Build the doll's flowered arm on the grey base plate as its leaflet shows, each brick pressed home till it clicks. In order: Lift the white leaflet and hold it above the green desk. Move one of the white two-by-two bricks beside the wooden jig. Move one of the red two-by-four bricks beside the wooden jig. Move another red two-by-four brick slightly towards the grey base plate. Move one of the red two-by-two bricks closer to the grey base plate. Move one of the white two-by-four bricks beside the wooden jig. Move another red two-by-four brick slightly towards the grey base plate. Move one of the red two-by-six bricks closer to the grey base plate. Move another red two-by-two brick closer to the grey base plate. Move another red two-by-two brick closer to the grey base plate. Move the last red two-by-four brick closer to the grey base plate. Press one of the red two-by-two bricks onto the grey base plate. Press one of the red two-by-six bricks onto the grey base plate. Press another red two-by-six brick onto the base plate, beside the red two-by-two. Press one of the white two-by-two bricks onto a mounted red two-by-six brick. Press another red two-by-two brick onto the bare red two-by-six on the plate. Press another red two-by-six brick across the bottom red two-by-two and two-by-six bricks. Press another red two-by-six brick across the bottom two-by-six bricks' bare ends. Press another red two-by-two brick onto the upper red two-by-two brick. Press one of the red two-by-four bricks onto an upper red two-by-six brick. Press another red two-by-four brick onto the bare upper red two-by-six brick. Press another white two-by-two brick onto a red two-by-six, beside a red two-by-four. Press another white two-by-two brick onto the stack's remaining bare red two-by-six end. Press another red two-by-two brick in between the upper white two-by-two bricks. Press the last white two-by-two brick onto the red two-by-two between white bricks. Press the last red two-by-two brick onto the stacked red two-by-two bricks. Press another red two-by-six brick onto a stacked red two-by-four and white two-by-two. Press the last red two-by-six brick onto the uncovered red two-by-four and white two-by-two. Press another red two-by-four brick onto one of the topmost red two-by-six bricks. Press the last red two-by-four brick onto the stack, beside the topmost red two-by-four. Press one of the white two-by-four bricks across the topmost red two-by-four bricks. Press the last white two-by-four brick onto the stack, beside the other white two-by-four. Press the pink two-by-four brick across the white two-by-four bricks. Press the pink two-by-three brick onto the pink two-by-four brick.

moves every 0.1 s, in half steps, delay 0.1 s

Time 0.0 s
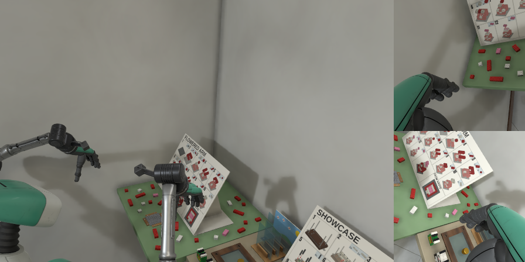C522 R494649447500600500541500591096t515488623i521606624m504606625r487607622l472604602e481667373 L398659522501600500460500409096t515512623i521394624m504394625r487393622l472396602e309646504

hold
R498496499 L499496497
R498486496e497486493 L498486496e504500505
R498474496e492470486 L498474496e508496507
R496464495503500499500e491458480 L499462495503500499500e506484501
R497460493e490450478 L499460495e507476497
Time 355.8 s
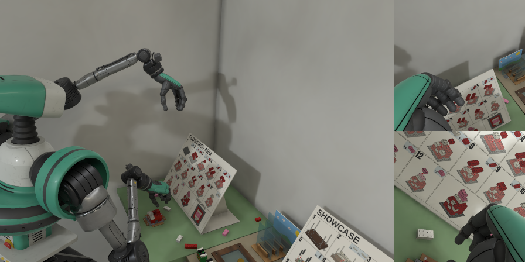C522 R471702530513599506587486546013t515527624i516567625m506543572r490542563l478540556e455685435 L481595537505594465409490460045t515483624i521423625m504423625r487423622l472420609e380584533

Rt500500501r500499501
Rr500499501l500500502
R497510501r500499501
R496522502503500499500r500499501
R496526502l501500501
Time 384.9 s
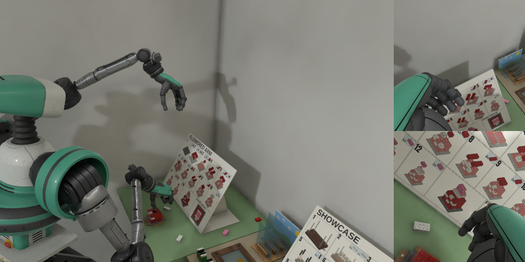C522 R472702526507600504586492550037t515511625i515582625m507543574r490540566l478539559e459683432 L481595537505594465409490460045t515483624i521423625m504423625r487423622l472420609e380584533

R490488532498472499500t500509499
R487494553498458499500t500504500i500495500
R482502573497448501500t500503500i500495500
R478508580499442502500t501508499i502489498r500500499
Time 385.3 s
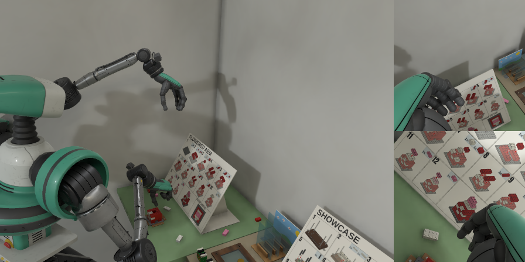C522 R470701535506600504572493569027t515518624i515576626m507543574r490540566l478539559e462681437 L481594537505594465409490460045t515483624i521423625m504423625r487423622l472420609e380584533

R477510582500440500500t500501500i500497500r500501500
R477512582500440500500t500499500
R477512582499440502500t500498500r500500501
R477512582499440502500
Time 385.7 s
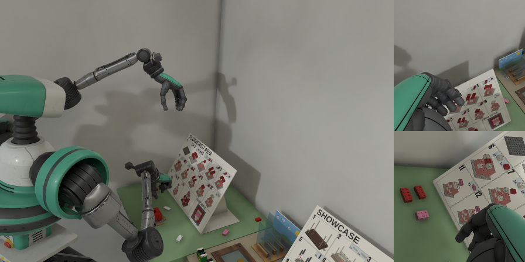C522 R465703552504600503537495593022t515521624i515572626m507543574r490541566l478539559e466677448 L481594537505594465409490460045t515483624i521423625m504423625r487423622l472420609e380584533

R477512582500440500500
R476510583500440500500
R478512583499440502500
R478514580499442502500
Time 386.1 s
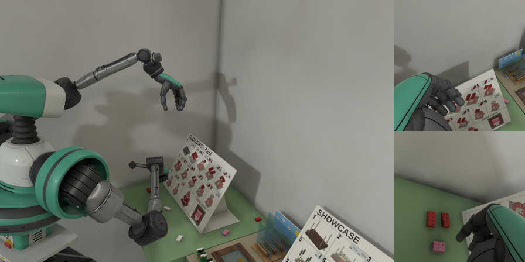C522 R461706569502600502494498600022t515521624i515572626m507543574r490540566l478539559e466670464 L481595537505594465409490460045t515483624i521423625m504423625r487423622l472420609e380584533

R479518574502446501500
R483520555502456501500
R488520535500470500500
R494514517500484500500
